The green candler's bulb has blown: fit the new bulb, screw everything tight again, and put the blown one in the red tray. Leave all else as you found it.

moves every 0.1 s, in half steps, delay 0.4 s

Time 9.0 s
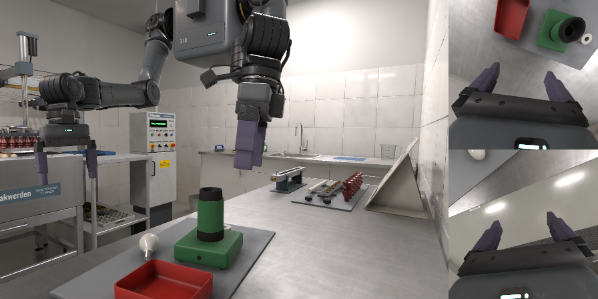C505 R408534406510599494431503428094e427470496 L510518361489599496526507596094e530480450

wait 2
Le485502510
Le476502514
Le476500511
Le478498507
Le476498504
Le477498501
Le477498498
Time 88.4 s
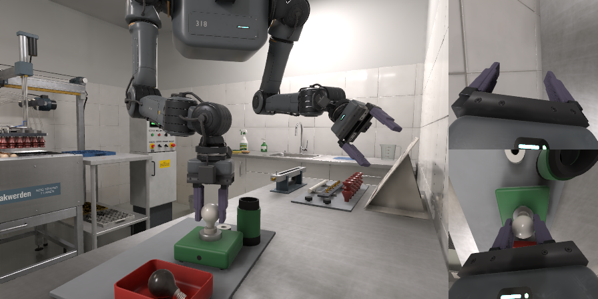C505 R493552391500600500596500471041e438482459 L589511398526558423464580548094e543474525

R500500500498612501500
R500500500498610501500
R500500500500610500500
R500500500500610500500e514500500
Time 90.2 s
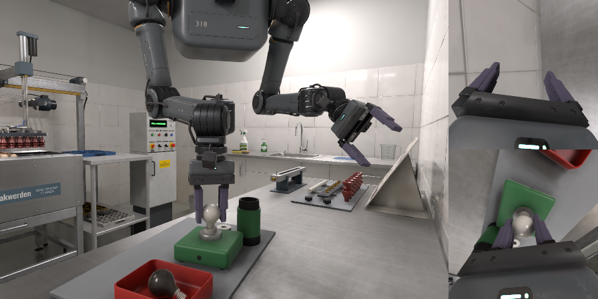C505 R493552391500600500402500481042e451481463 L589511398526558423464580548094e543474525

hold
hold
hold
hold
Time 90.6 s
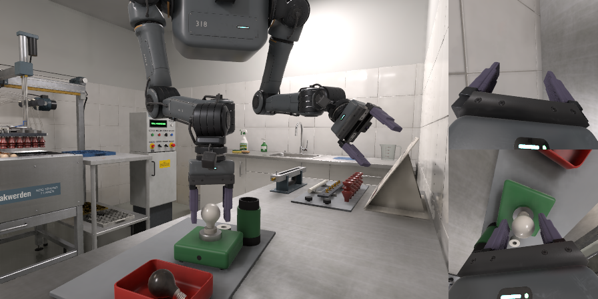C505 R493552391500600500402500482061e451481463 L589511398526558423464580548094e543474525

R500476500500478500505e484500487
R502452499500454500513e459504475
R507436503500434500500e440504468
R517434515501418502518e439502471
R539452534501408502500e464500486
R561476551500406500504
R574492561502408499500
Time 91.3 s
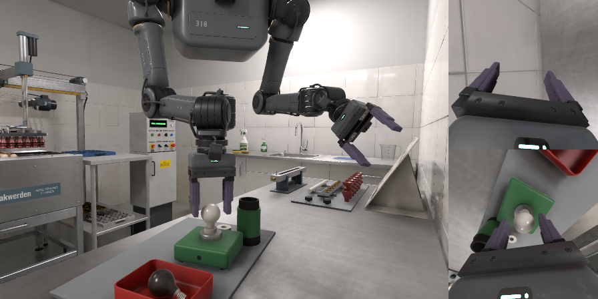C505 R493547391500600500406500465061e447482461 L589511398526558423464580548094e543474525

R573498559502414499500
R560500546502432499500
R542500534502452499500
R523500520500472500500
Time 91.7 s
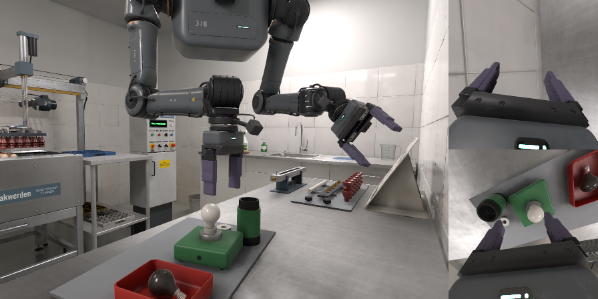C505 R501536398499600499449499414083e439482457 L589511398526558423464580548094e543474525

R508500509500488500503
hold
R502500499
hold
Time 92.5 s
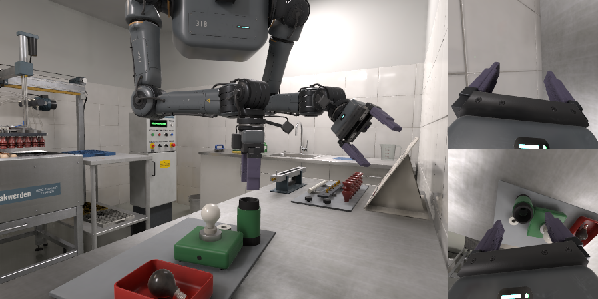C505 R516536410500600500506500400086e443482459 L589511398526558423464580548094e543474525

R500540500500458500495
R500558500500440500500
R500566500499428498489
R500566500499430498500
R500560500500438500488
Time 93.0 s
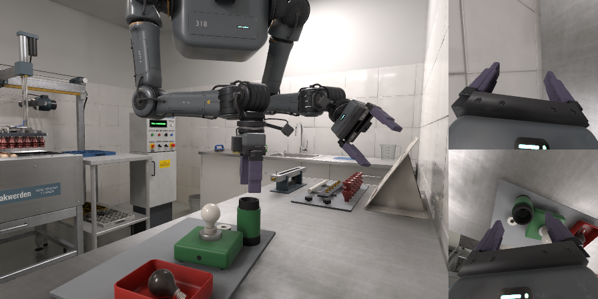C505 R516539410500600500517500401086e443482460 L589511398526558423464580548094e543474525

R500544500500452500500
R500530500502466499460
R500516500502482499460
R502504499499496498460
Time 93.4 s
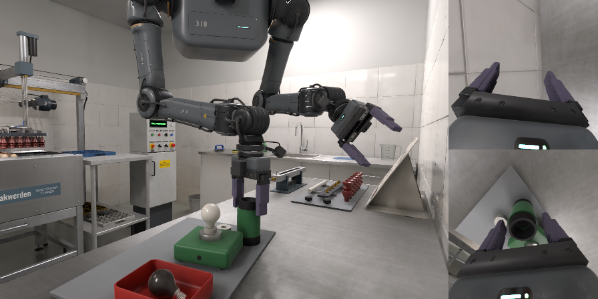C505 R516553410500600500563500422073e445482464 L589511398526558423464580548094e543474525

R501502502499500498490
R501502502500502500490
R501502502500502500490
hold
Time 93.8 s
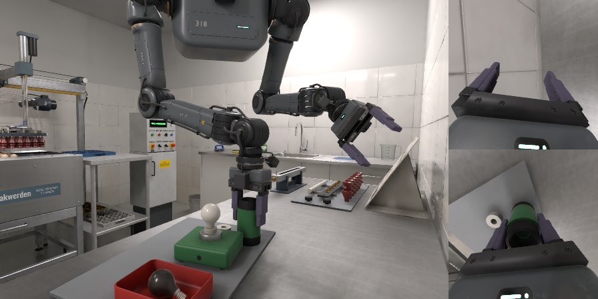C505 R516559410500600500579500438057e446482463 L588511398526558423464580548094e543474525

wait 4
R500478500500496500500
R502448499500490500500
R502420499498484501500
R500402500500478500500
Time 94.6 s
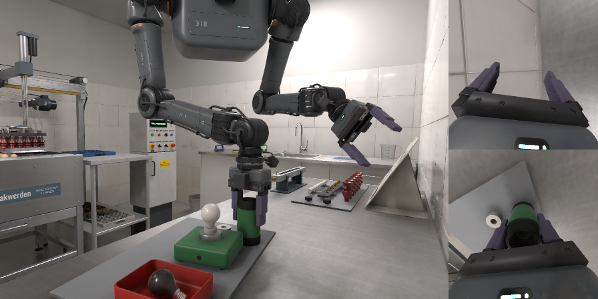C505 R516559410500600500579500438057e446482463 L588511398526558423464580548094e543474525

R496394498500474500500
R490398492501474502500
R464422471501472502500
R438452447501470502500
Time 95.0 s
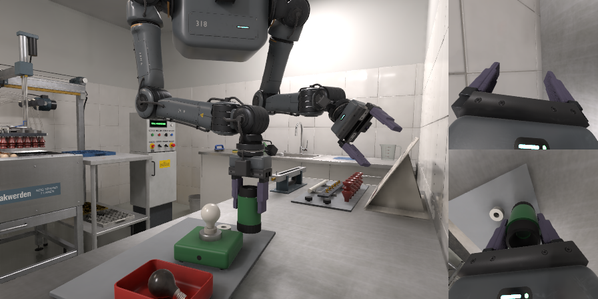C505 R516548410500600500583500444057e443482463 L589511398526558423464580548094e543474525

R423482439500472500500
R426500439500476500500
R438508450500482500500
R456506462498486501500
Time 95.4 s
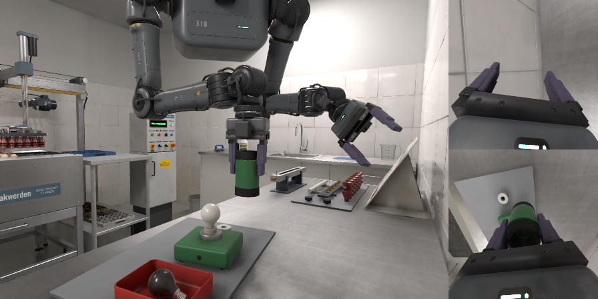C505 R512527407500600500593500463057e442482463 L589511398526558423464580548094e543474525

R474502479498492501500
R489500491
hold
R500500500
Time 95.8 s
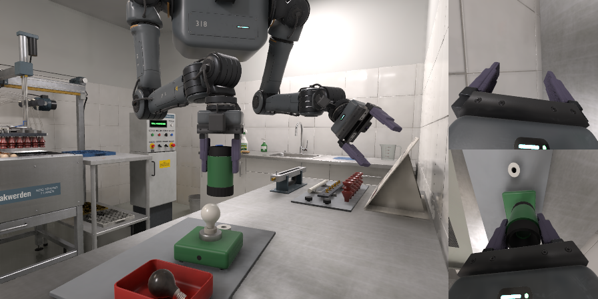C505 R496526394501600500598499481057e441482465 L589511398526558423464580548094e543474525

hold
hold
hold
R500518500500484500500
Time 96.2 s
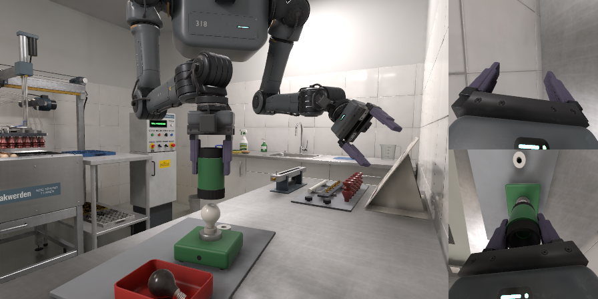C505 R493526391500600500599500484057e441482464 L589511398526558423464580548094e543474525

R500536500500462500500
R500542500500438500500
R500540500500416500500
R499540498500404500500
R500540500500404500500
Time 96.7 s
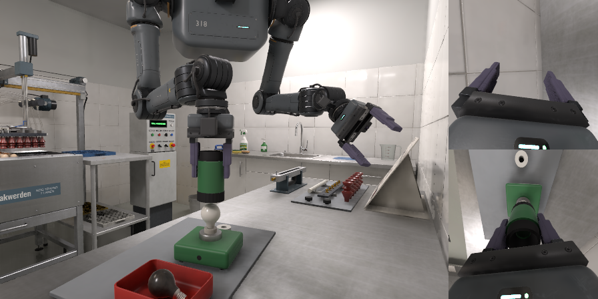C505 R493529391500600500600500493057e440482465 L589511398526558423464580548094e543474525

R500534500500416500500
R500530500500432500500
R499524498500456500500
R499518498500480500500
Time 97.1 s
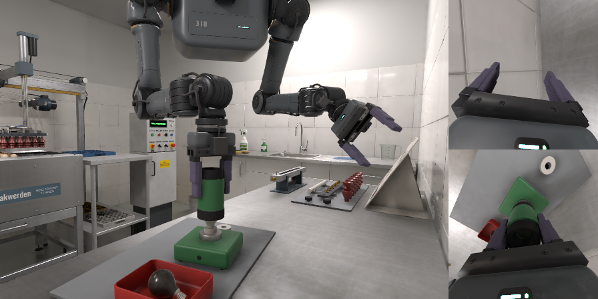C505 R493538391500600500583500555057e441482465 L589511398526558423464580548094e543474525

R500516500500492500500
R500516500
R500510500
hold
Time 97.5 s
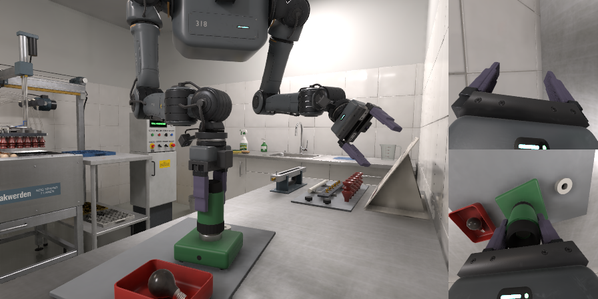C505 R493545391500600500551500586057e440482462 L589511398526558423464580548094e543474525

hold
R500504500500538500500
R500504500500576500500
R500504500500596500500
R500504500500604500500
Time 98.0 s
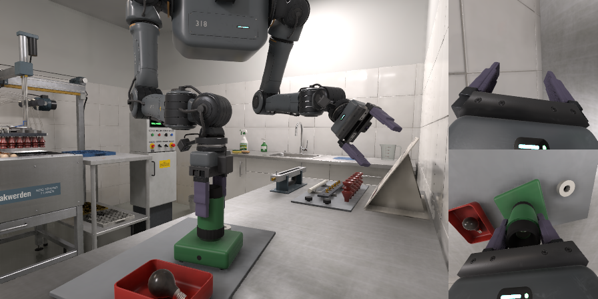C505 R493547391500600500549500587057e439482460 L589511398526558423464580548094e543474525

R500504500500608500500
R500504500500610500500
R500504500500608500500
R500504500500608500500
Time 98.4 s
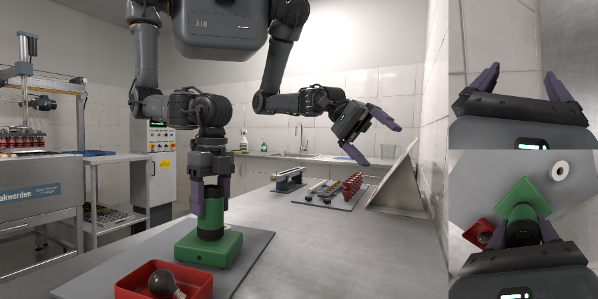C505 R493547391500600500583500555057e439482462 L588511398526558423464580548094e543474525

R500504500500610500500
R502504499500608500500
R502504499500608500500
R502504499500610500500e512500499
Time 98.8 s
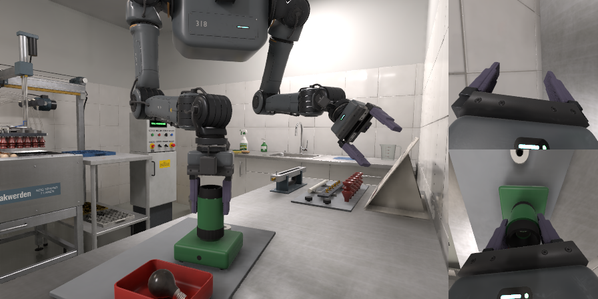C505 R493547391500600500597500478057e440482464 L589511398526558423464580548094e543474525

R502504499499610498500
R502504499500608500500
R502504499500608500500
R502504499500606500500
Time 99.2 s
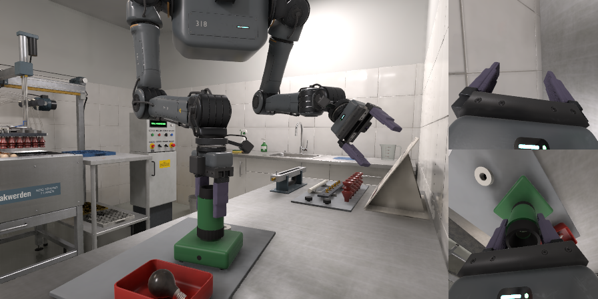C505 R493547391500600500551500414057e442482463 L588511398526558423464580548094e543474525

R502504499500586500500
R502504499500562500514
R502504499500534500500
R502504499499512498500
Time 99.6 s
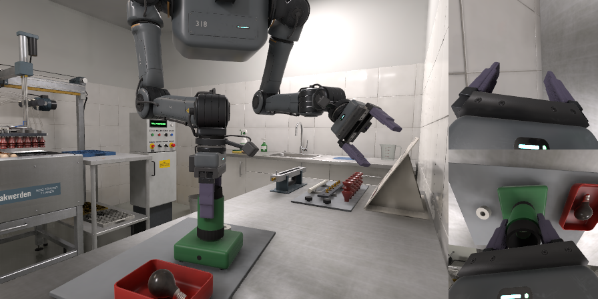C505 R493548391500600500471500404057e445482462 L589511398526558423464580548094e543474525

hold
R501500502500502500500
hold
hold
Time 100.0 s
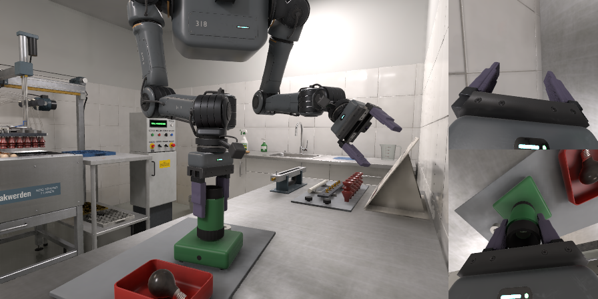C505 R493548391500600500431500428058e449481460 L588511398526558423464580548094e543474525

hold
R498500501500464500500
R498500501500426500500
R498500501500406500500
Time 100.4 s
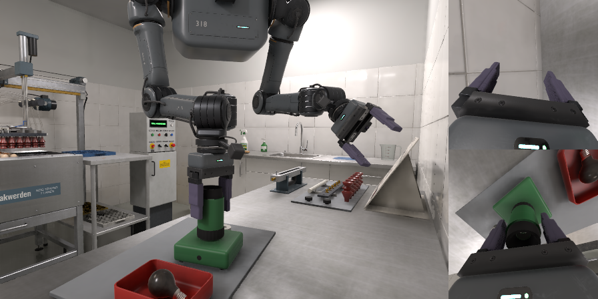C505 R493548391500600500429500429071e449481461 L589511398526558423464580548094e543474525

R502500499500398500500
R500500500500396500500
R500500500500396500500
R500500500500394500500
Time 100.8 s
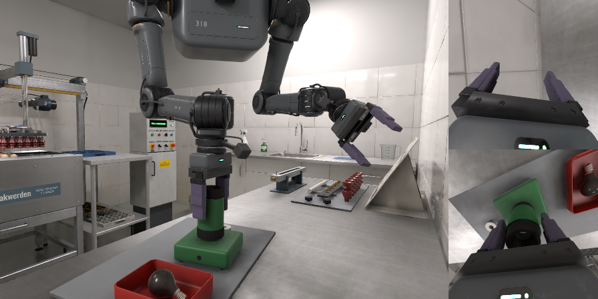C505 R493548391500600500451500413071e447482461 L589511398526558423464580548094e543474525

R500500500502394499500
R500500500502396499500
R500500500499396498500
R500500500499394498500
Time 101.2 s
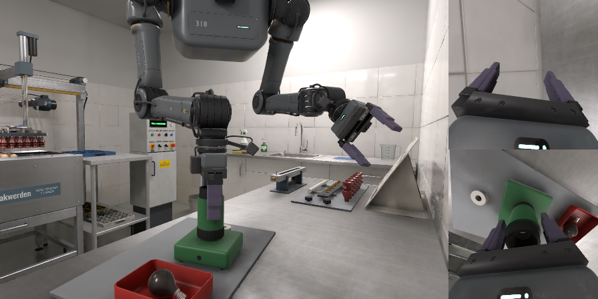C505 R493548391499600500529500404071e442482463 L589511398526558423464580548094e543474525

R500500500500394500500
R500500500500396500500
R500500500500396500500
R500500500501394502500
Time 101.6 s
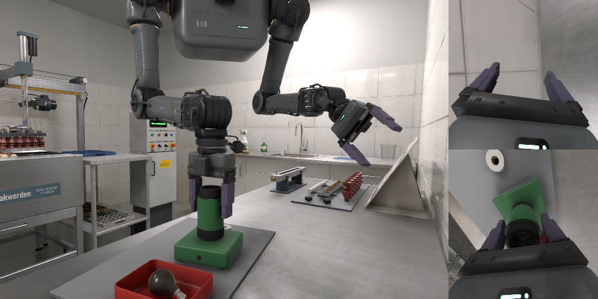C505 R493548391500600500590500456071e440482464 L589511398526558423464580548094e543474525

R500500500501394502500
R500500500502394499500
R500500500502396499500e503498476
R500500500500396500500
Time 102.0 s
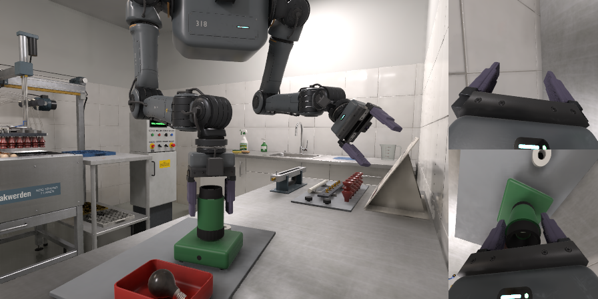C505 R493548391500600499594500535071e439482463 L589511398526558423464580548094e543474525

R499500498500398500460
R500502500500418500460
R502500499500442500460
R500500500500470500460
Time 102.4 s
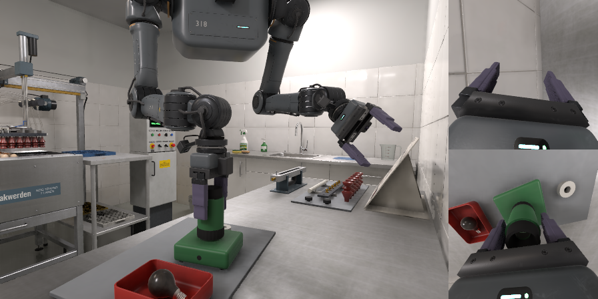C505 R493548391500600500539500592071e439482459 L589511398526558423464580548094e543474525

R500500500502490499460
R500500500500500500490
R500500500500502500490
R500500500500500500490
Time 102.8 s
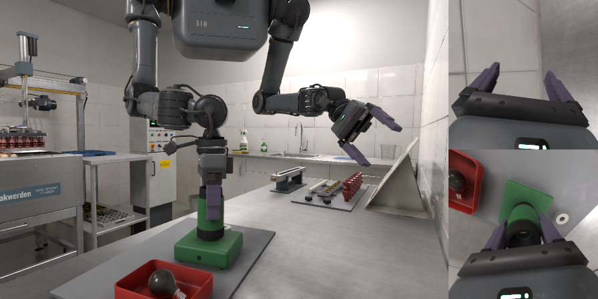C505 R493548391500600499477501597058e438481453 L589511398526558423464580548094e543474525

hold
hold
hold
hold
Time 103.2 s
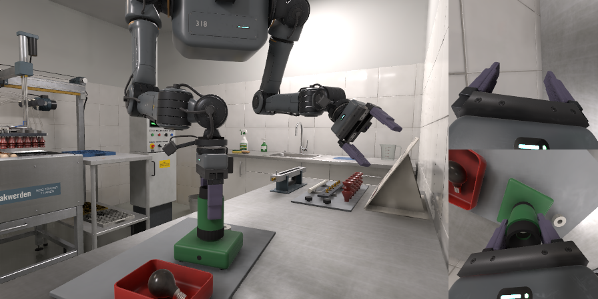C505 R493548391500600500473500596058e439481453 L589511398526558423464580548094e543474525

hold
R500500500500540500500
R500500500500580500500
R500500500500600500500
R500500500500610500500
R500500500500614500500
R500500500500614500500
